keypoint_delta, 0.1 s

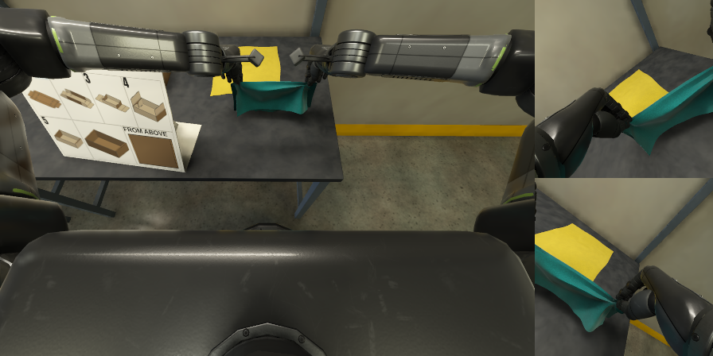R 128 421 499, -8 98 19, -4 -19 98, 0, tips 14 39 124, 21 51 126, 6 51 125, -13 47 121, -28 49 110. L -89 424 502, 8 98 18, -7 19 -98, 0, tips 13 -44 124, 22 -50 126, 2 -52 127, -12 -47 122, -28 -49 109. Base. Head 0 66. Camera 573, 0 92 39, 100 0 0

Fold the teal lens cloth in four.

R500511492501501504500497513t507541476i497474487m499488493r500501501l500501500 L500511493501499508501498508t509461475i496526486m503516491r500499500l501499500 B500500500
